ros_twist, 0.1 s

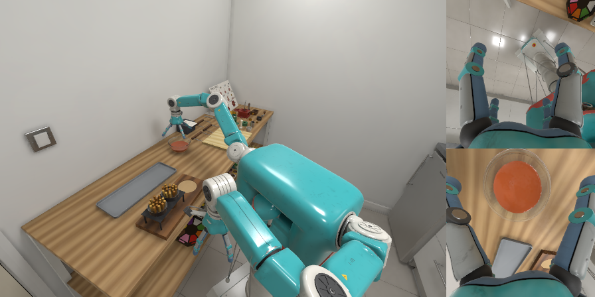R 124 -805 1015, -1 0 -100, -2 100 0, 126, tips 0 -95 107, 96 0 108, 0 96 108, -96 0 108. L 354 -6 1067, 0 0 -100, 0 -100 0, 126, tips 0 73 123, 73 0 123, 0 -73 123, -73 0 123. Base. Camera 583 296 1638, -52 -67 -53, -81 58 6

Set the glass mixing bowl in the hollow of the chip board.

right_twist: {linear: {x: -0.052, y: -0.061, z: -0.007}, angular: {x: 0.05, y: -0.05, z: -0.59}}
right_gripper: {position: 0.126}
right_thumb: {thumb_x: 0.000, thumb_y: 0.000, thumb_z: 0.000}
right_index: {index_x: 0.000, index_y: 0.000, index_z: 0.000}
right_middle: {middle_x: 0.000, middle_y: 0.000, middle_z: 0.000}
right_ring: {ring_x: 0.000, ring_y: 0.000, ring_z: 0.000}
left_twist: {linear: {x: 0.000, y: 0.000, z: 0.000}, angular: {x: 0.00, y: 0.00, z: 0.00}}
left_gripper: {position: 0.126}
left_thumb: {thumb_x: 0.000, thumb_y: 0.000, thumb_z: 0.000}
left_index: {index_x: 0.000, index_y: 0.000, index_z: 0.000}
left_middle: {middle_x: 0.000, middle_y: 0.000, middle_z: 0.000}
left_ring: {ring_x: 0.000, ring_y: 0.000, ring_z: 0.000}
cmd_vel: {linear: {x: 0.000, y: 0.000}, angular: {z: 0.00}}
